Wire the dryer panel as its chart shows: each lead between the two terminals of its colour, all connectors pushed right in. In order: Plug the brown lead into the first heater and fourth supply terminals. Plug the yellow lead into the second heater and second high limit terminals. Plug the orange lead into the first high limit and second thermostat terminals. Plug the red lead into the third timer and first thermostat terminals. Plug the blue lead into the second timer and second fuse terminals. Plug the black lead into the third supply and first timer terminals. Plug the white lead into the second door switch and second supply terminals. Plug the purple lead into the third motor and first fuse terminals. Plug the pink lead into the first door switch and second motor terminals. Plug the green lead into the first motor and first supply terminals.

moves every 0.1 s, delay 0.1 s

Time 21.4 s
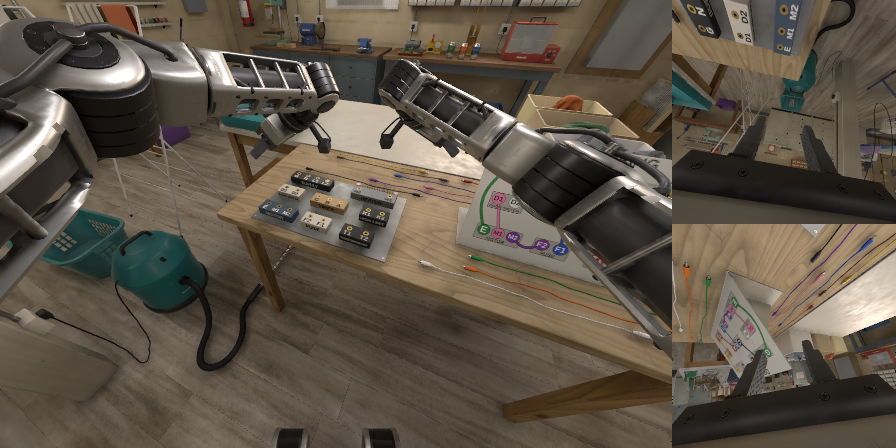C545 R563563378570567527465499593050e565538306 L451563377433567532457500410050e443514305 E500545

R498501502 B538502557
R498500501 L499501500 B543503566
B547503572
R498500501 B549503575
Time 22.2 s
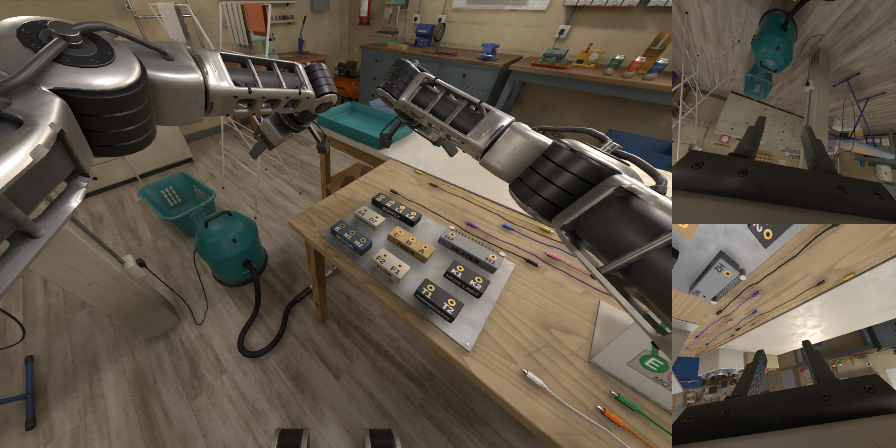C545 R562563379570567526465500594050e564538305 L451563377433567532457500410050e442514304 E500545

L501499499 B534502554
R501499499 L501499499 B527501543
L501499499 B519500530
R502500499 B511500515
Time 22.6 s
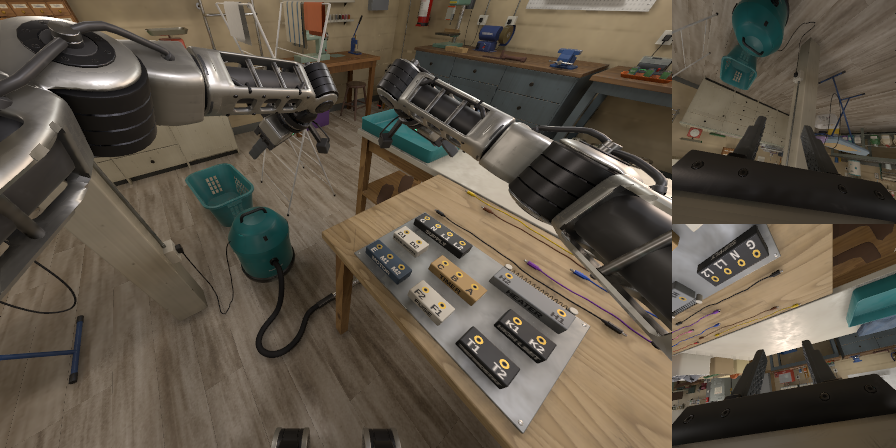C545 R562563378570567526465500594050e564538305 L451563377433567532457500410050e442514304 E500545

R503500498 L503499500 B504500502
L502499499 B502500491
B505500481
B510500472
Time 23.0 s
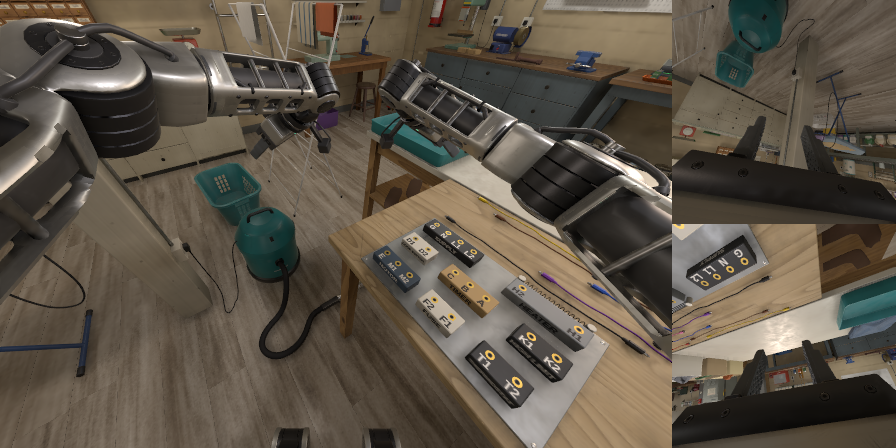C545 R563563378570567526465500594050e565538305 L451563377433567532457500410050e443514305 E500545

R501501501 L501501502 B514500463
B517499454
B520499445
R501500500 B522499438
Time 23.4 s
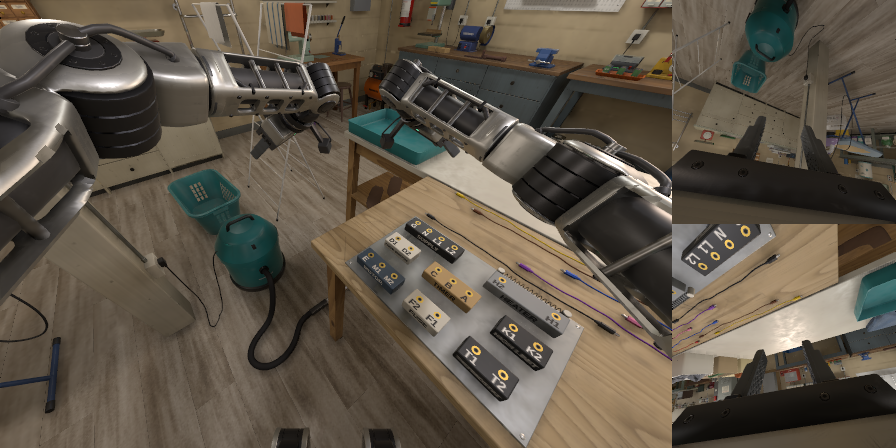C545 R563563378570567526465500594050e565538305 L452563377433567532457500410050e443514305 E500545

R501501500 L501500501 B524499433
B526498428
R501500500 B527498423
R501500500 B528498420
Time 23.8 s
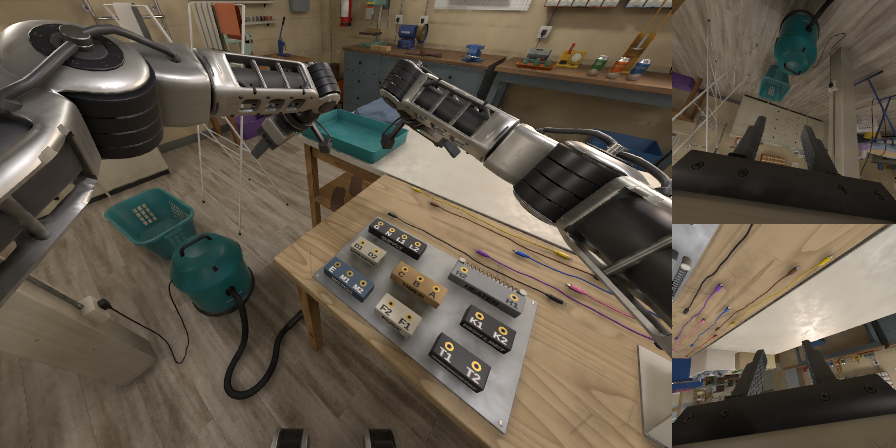C545 R564563378570567526465500594050e566538305 L452563377433567532457500410050e444515305 E500545

B529498418
B529497418
B528497419
B527498421
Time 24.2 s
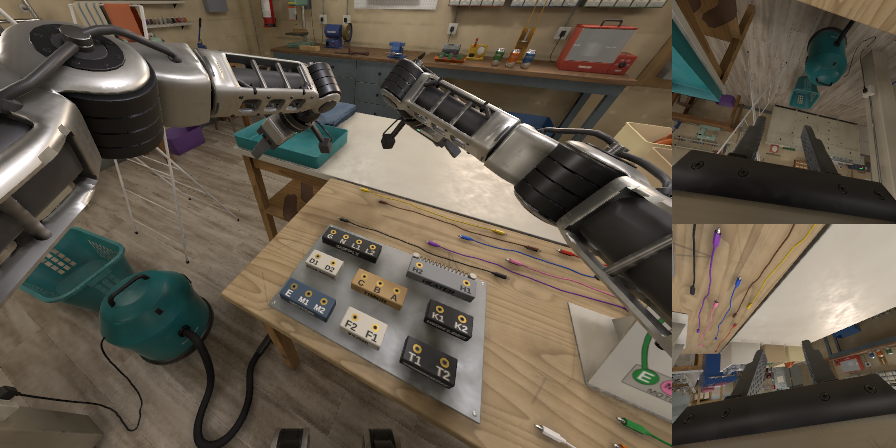C545 R564563378570567526465500594050e566538305 L452563377433567532457500410050e444515305 E500545

B527499423
B526499428
B524498433
B521498440
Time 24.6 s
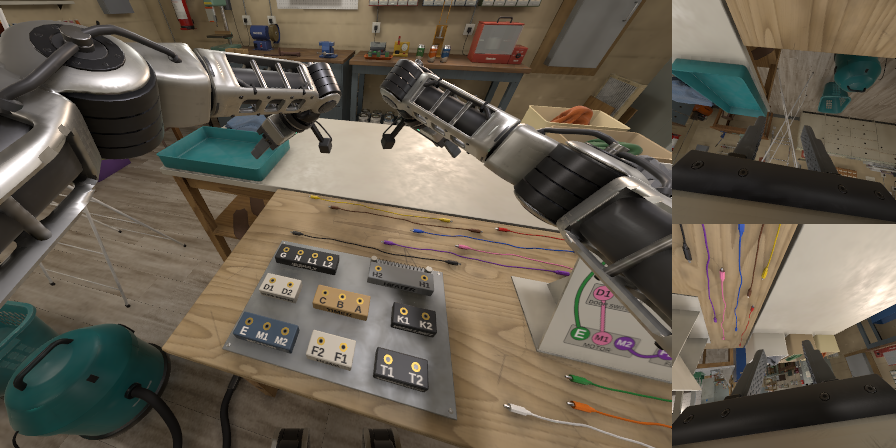C545 R564563378569567526464500593050e566538305 L452563377433567532457500410050e444515305 E500545

B518499447
R499499500 B515500455
B513500464
L499500499 B510500473
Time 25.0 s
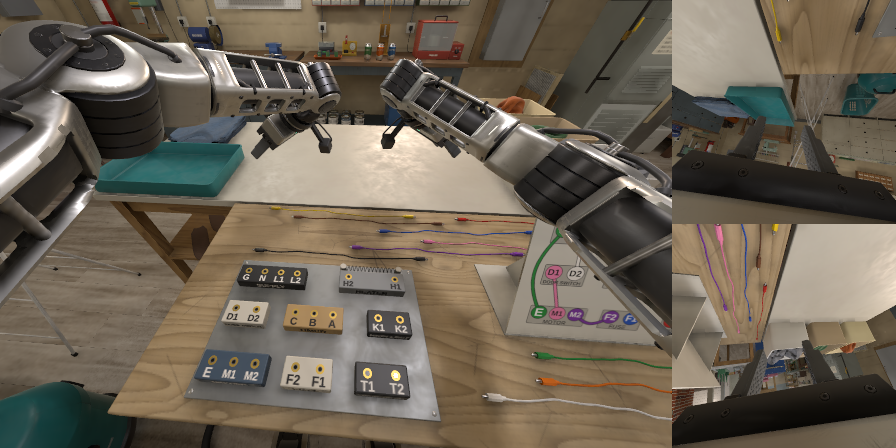C545 R564563378569567526465500593050e565538305 L452563377433567532457500410050e443515305 E500545

R499500500 B506500483
R498500500 L498500499e500496499 B502500492
hold
hold
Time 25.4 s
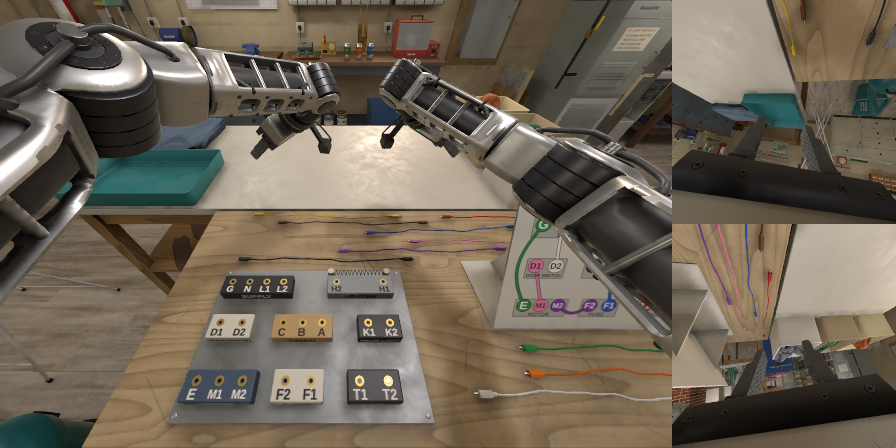C545 R563563378569567526464500593050e565538305 L451563377433567532457500410050e443514304 E500545

L500500500
hold
hold
R500501500 L500501500
R500506500e500506500 L500506500e500506500
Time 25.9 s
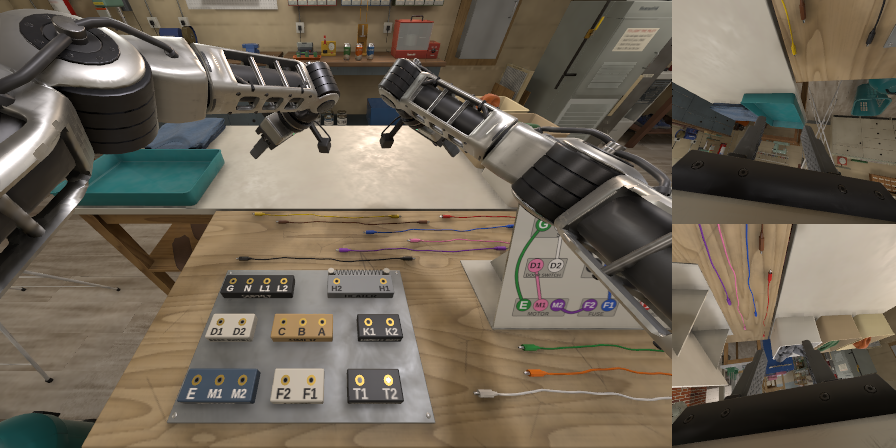C545 R563563378570567526465500593050e565538305 L451563377433567532457500410050e443513304 E500545

R500514500e500514500 L500514500e500514500
R500521500e500521500 L500521500e500521500
R500526500e500524500 L500526500e500524500
R500528500e500525500 L500528500e500526501
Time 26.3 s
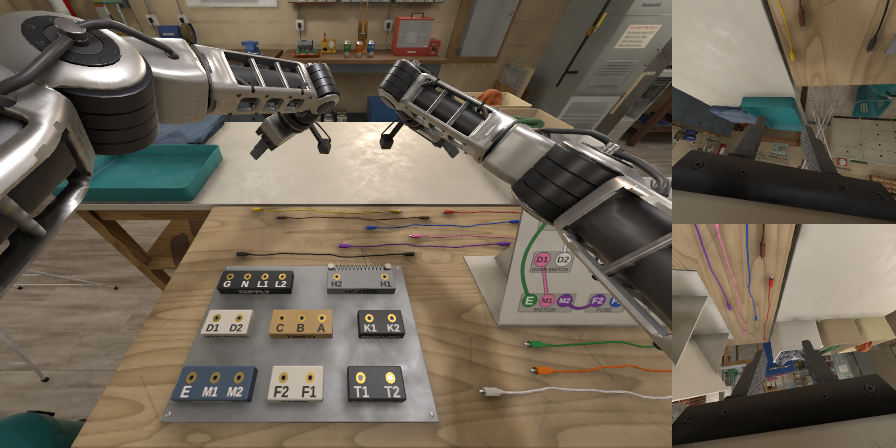C545 R563563378570567526465500594050e565537305 L451563377433567532457500410050e443512304 E500545

R500525500e500523500 L500525500e500523501
R500519500e500520500 L500519500e500519500
R500518500e500519500 L500518500e500519500
R500520500e500520500 L500520500e500520500
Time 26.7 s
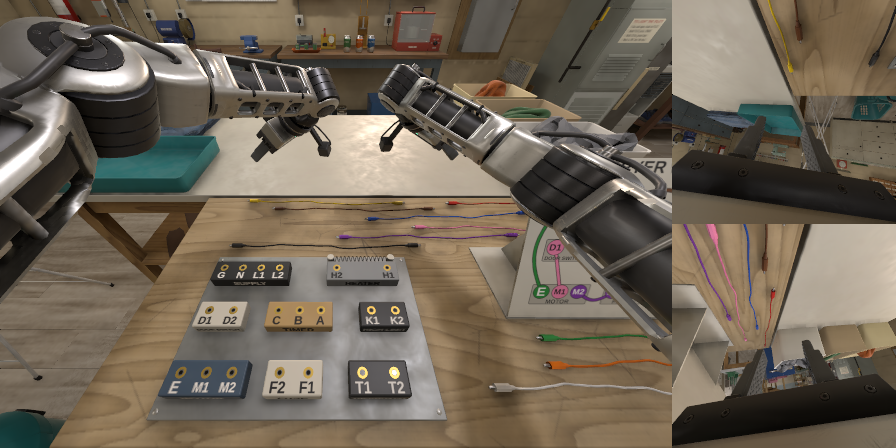C545 R563564378570567526465500594050e565538305 L451565377433567532457500410050e443513305 E500545

R500520500e500520500 L500520500e500520500
R500520500e500520500 L500519500e500520500
R500520500e500520500 L500519500e500520500
R500518500e500519500 L500518500e500519500
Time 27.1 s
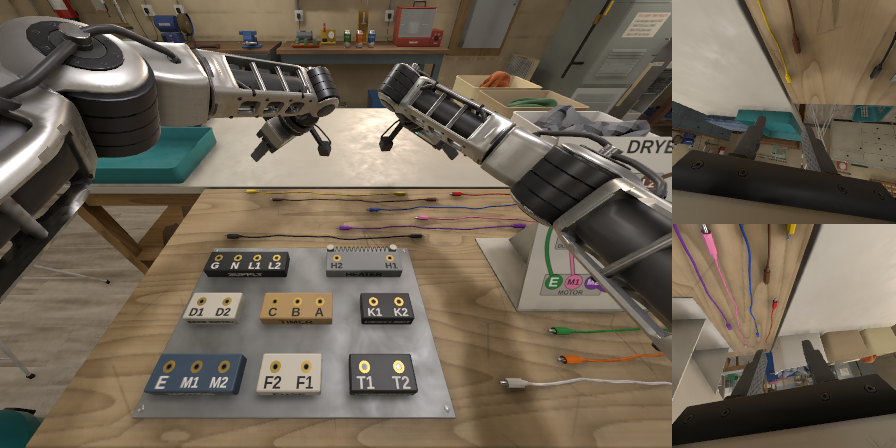C545 R563564378570567526465500593050e565538305 L451564377433567532457500410050e443513305 E500545

R500511500e500515500 L500512500e500515499
R500504500
hold
L500500500
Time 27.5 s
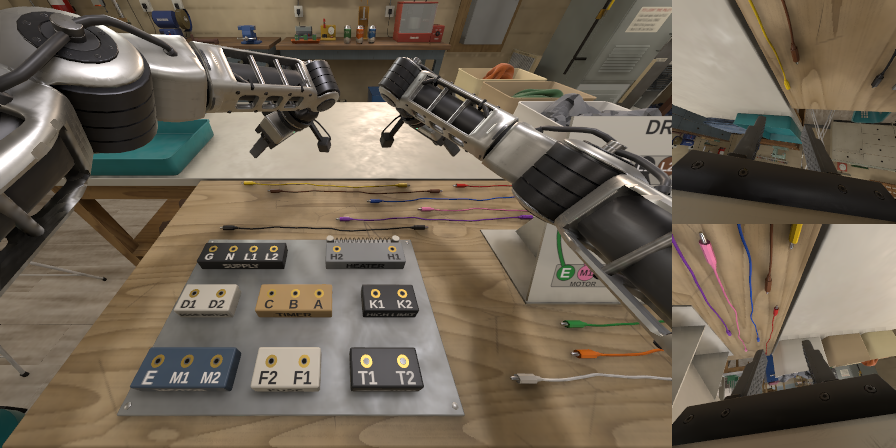C545 R563562378570567526465500593050e565538305 L451562377433567532457500410050e443513304 E500545

hold
hold
R503507499 L505508501
R506515499 L508516502
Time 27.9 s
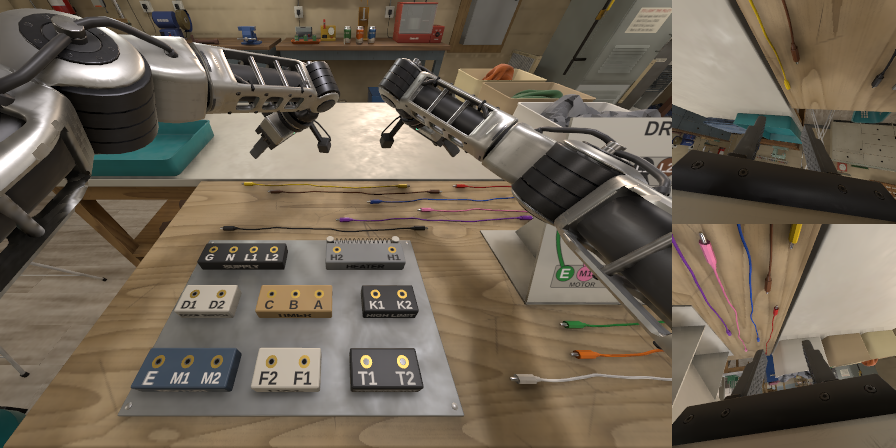C545 R563563378570567526465500593050e565538305 L451563377433567532457500410050e443513304 E500545

R506521500 L507521501
R502521500 L502520500
R500517500 L500517500
R500513500 L500513500
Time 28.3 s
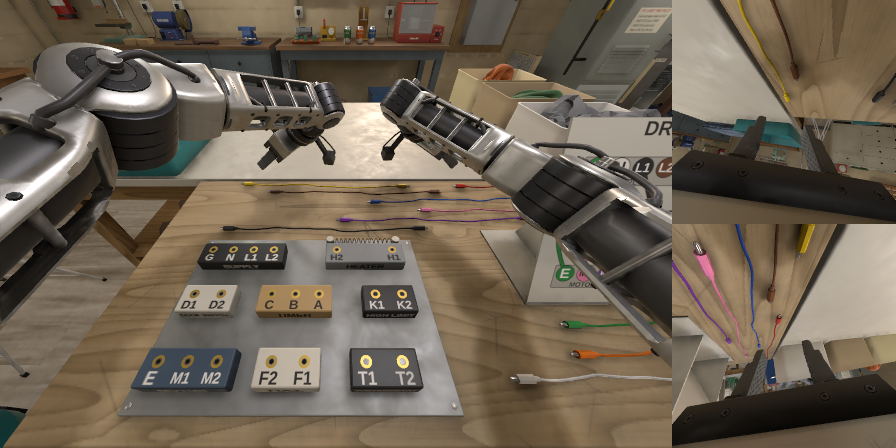C545 R565571378570567526465500594050e567542304 L454571377433567532457500410050e446518305 E500545

hold
L500502500
R500500500
hold
R500503500500500500479 L500502500500500500479
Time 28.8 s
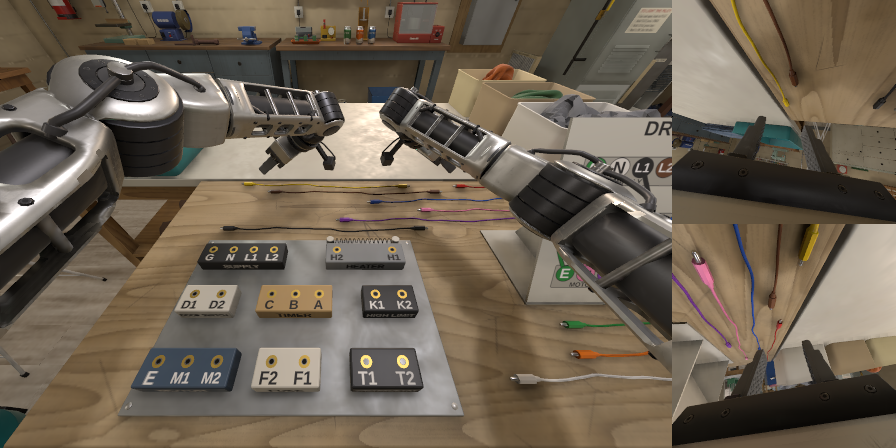C545 R565573378570567526465500594050e566544304 L454574377433567532457500410050e446520306 E500545

R500514499 L499513500
R500526498 L499526501499500500500
R500532499 L500532501
R500531499 L500530500
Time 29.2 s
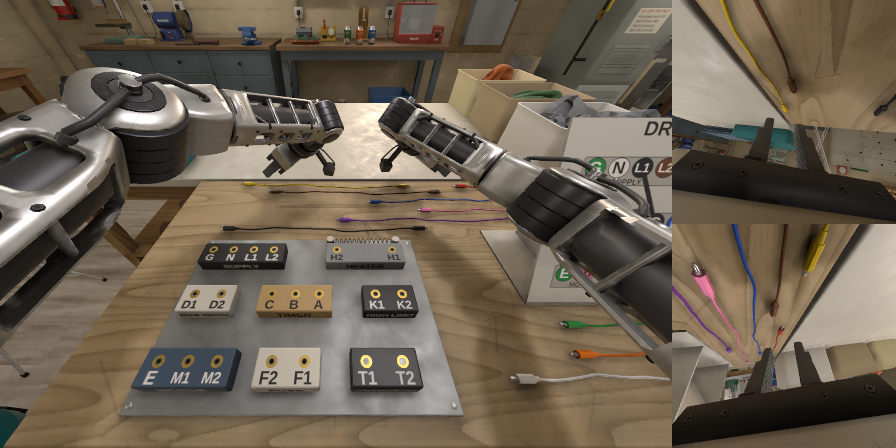C545 R565579378570567526465500594029e566547303 L453579377433567532457500410029e447523306 E500545

R500525499 L500524500
R500518500 L500518500e503507500
R499509500 L500509500
R499503500
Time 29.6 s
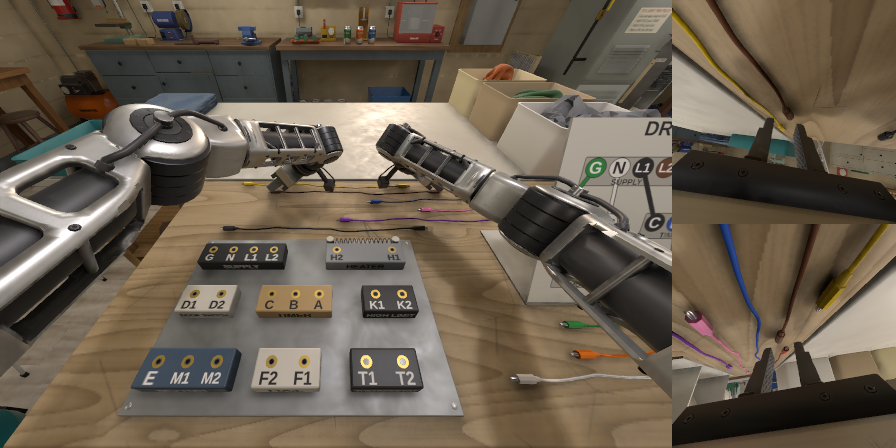C545 R565590377570567526465500594029e565552302 L453590377433567531457499410029e449530306 E500545

R500500500 L501500500500501499500
hold
L500500500500500500500
hold
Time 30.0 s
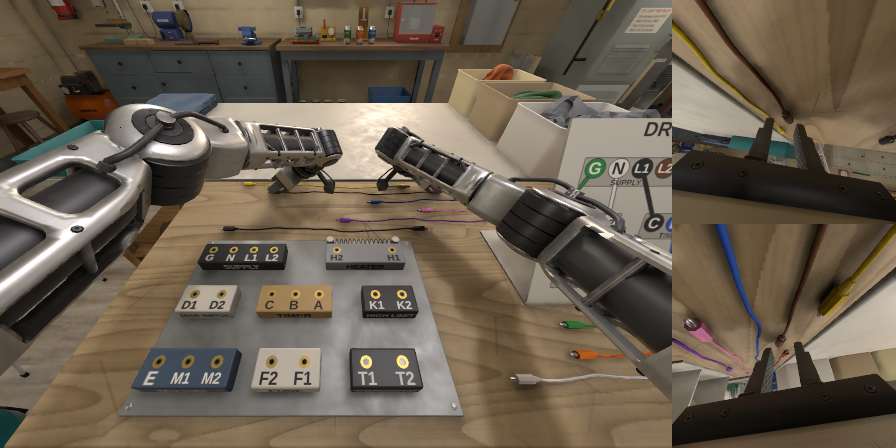C545 R565591377570567526465500594029e565552302 L454591377433567532456500410029e449530306 E500545

hold
R500500500
R500501500500501501500 L500501500
R500502500 L499502500501500500500
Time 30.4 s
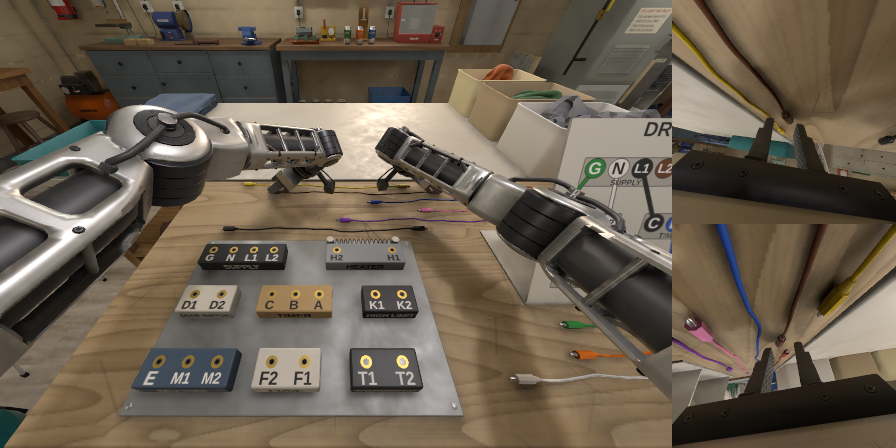C545 R565591377570567526465500594029e565552302 L454591377433567532457500410029e449530306 E500545

R500503501 L499503500
R500504500 L500503500
R500504500 L500504500
R500504500 L500504500
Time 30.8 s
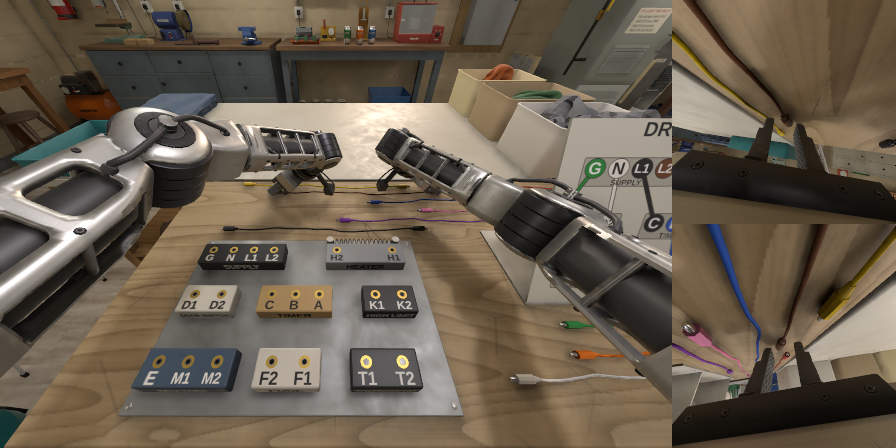C545 R565592377569567526465500594029e565552302 L453592377433567532457500410029e449531306 E500545

R500504500 L500503500
R500504500 L500503500
R500503500 L500504500
R500503500 L500504500
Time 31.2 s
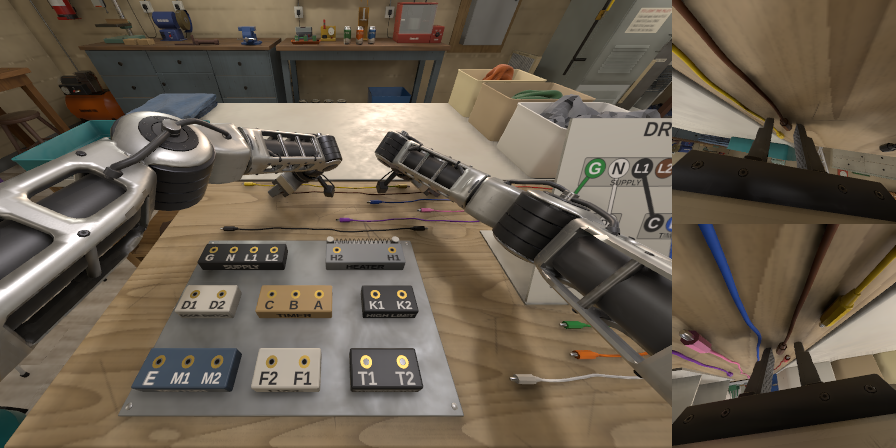C545 R565594378569567526465500594029e564553302 L453593377433567532457500410029e449532306 E500545

R500504500 L501504500
R500504500 L501505499
R500500500 L500500500
hold
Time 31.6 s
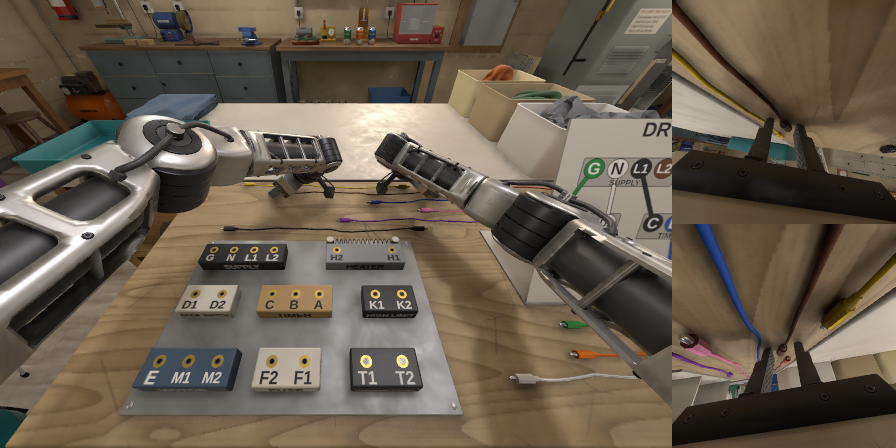C545 R565594378570567526465500594029e564553302 L453594378433566533457501410029e449533306 E500545

hold
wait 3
R500501500500500499500 L501502499500499500500
R500501500500499499471 L501503499500499500471
hold
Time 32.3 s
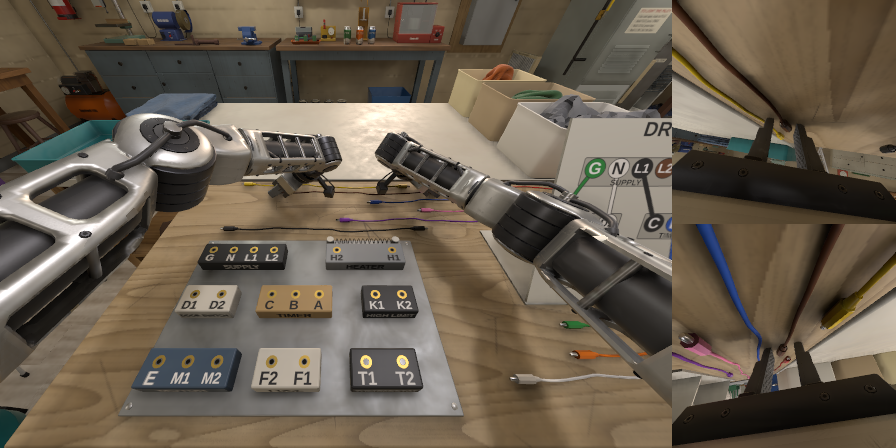C545 R565594377570567526465500594029e564553302 L453594377433567532457500410029e449532306 E500545

hold
hold
hold
hold
R498483500498500503500 L503484500497500496500
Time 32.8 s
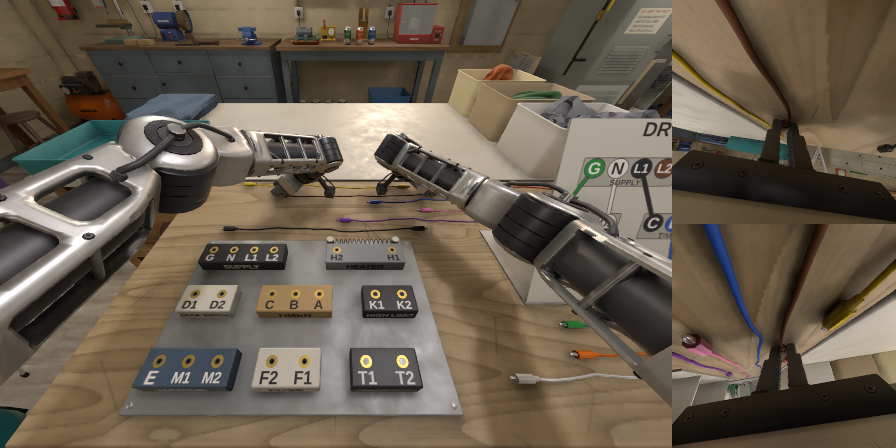C545 R565594378570567526465500593010e564553302 L453594377432566532458500409011e450533306 E500545

R495463500497500507500 L506464500495500493500
R492447500496501512500 L506446500495500489500
R490444500494501516500 L508444500493500485500
R486448498492502521500 L509448498490499480500
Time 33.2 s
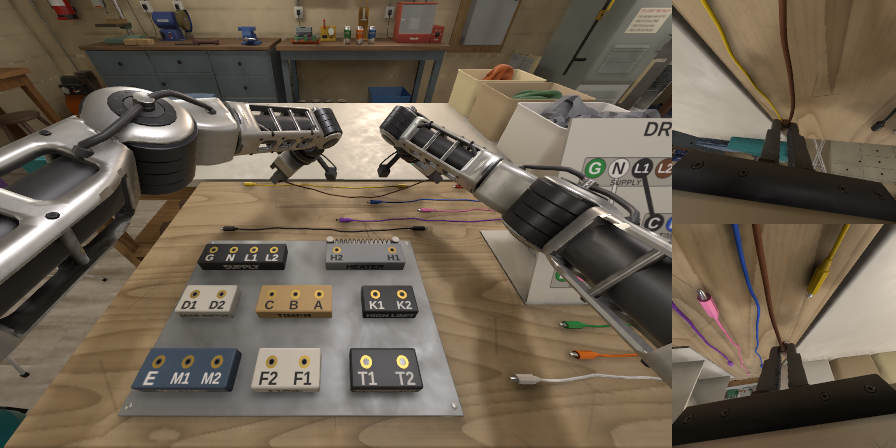C545 R563581377563574523465500594010e566547303 L455581377439574528458500409011e446524306 E500545

R482456493492503523500 L510457493489497477500
R475471483494508521500 L508472483492494480500e482480496
R468484474496513517500e506480501 L506485474494491484500
R462492467497516514500 L504492466495488487500
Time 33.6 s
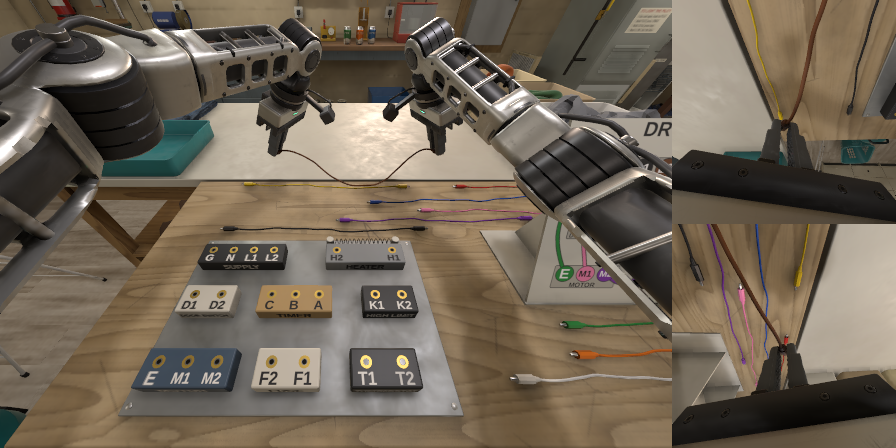C545 R555562374537592512471500596010e564535306 L459563374464592515461500408011e440514305 E500545

R458496459497519513500 L503496460495486487500
R453501454498520514500 L503500455496485486500
R452503453498519518500e525487493 L502502453496486483500e449502487
R452504454499517522500e530487490 L503502454495488479500e447505482
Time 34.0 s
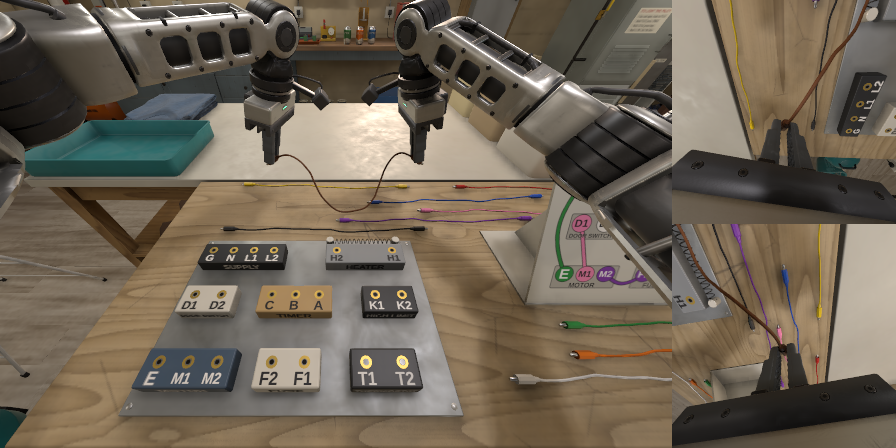C545 R537560358520598502496499600010e570529304 L461560357481598504479501402011e423511302 E500545

R455504456501514525500e534493487 L503503456496490476500e445512478
R457505458502510527500e534507486 L503503459496492474500e446518474
R460504462503507529500e531520486 L503504463497494472500e448523470
R462505465504505529500e528532485 L504504465498496471500e452524466
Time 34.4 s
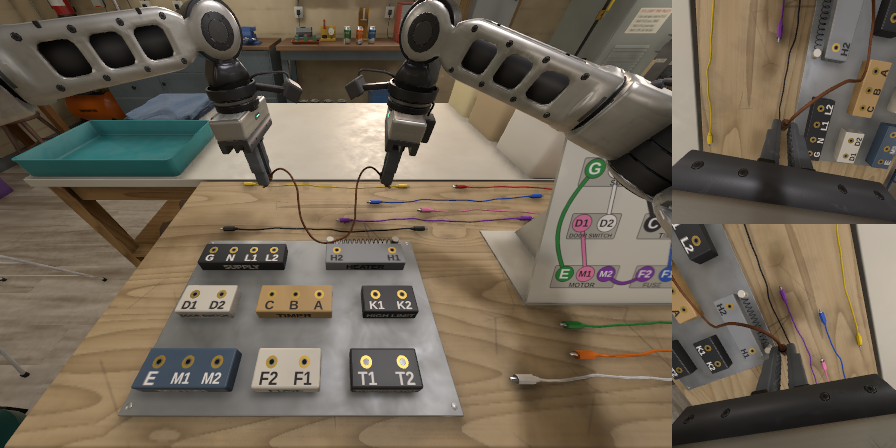C545 R518561339486599503516499599010e584526300 L462561339515599499494500400011e400515293 E500545

R463506467505505529500 L504505467498497471500
R466510469505504527500 L504509469498497472500
R469515472505504525500 L503516472499497475500
R476523478504503519500 L502524478500498481500
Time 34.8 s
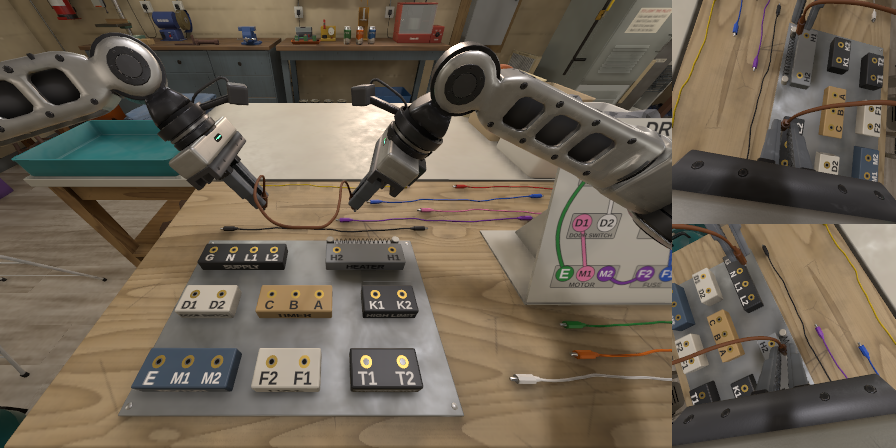C545 R503563325449585512523500597010e594539293 L464563325553585499499499400011e382526277 E500545

R488530488502501510500 L502531489
R497531497 L501532497
R500526500 L500526500499500500500
R500517500 L499516500
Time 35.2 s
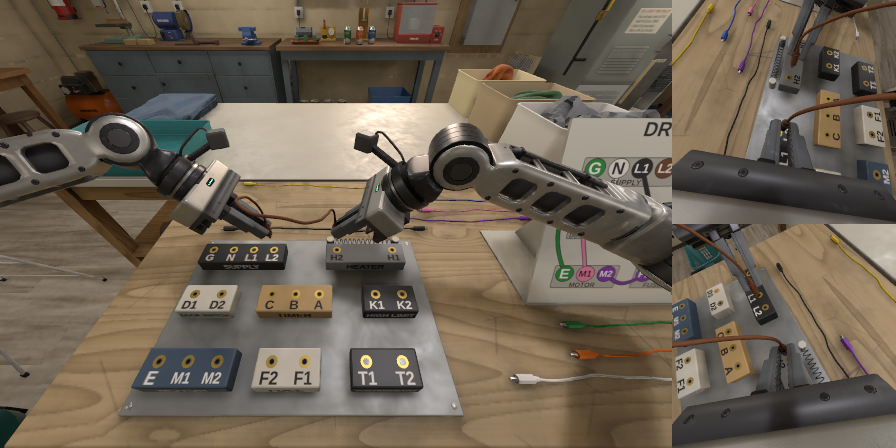C545 R496574320435574517525501597010e598550287 L465574319567574500500500400011e376533269 E500545

hold
R501502500 L500502500
hold
hold
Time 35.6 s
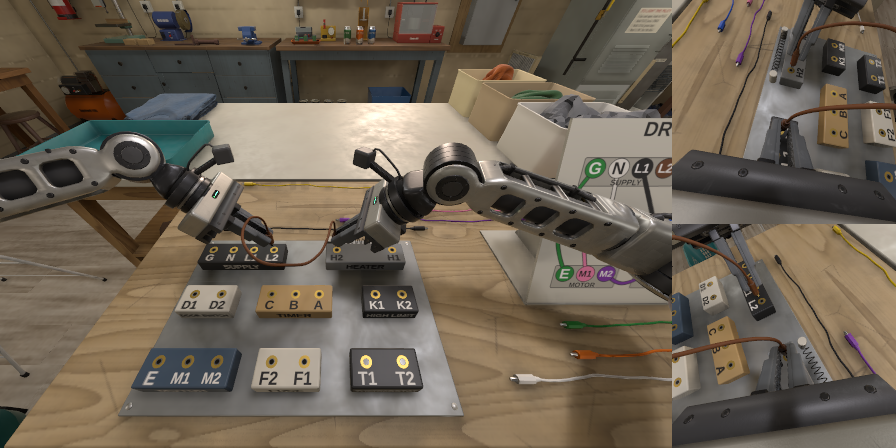C545 R496579320435574517525501597010e598552286 L465579319567574500501499400011e376535269 E500545

hold
hold
hold
hold
